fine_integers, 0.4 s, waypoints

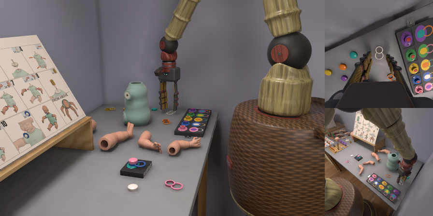R 383 -408 41, -1 1 -100, -80 60 1, 48. Base. Camera 460 936 437, -3 -96 -29, -100 4 -1
38327,-40823,4095,13975,-28092,-133,4790,0,0,0

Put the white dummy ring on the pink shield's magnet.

38335,-40855,2062,13911,-28168,-63,2591,-9,-22,-1
